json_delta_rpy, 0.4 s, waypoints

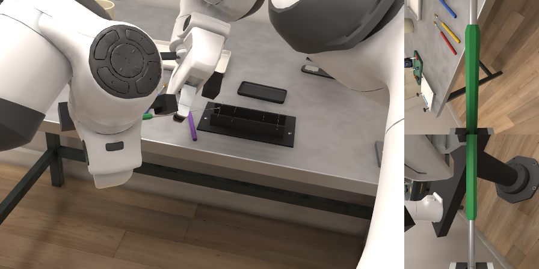R 553 -55 130, -80 -10 -59, 51 40 -76, 7. L 462 50 136, 57 45 -69, -54 -42 -73, 8. Camera -57 -245 516, 81 20 -56, 29 -95 8

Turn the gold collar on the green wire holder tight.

{"right": {"position": {"x": -0.7, "y": 0.2, "z": -0.8}, "rotation": {"roll": 1.4, "pitch": -1.1, "yaw": -0.1}, "grip": 0.28}, "left": {"position": {"x": 0.1, "y": -0.8, "z": 0.6}, "rotation": {"roll": -1.2, "pitch": 1.1, "yaw": -0.2}, "grip": 0.00}}
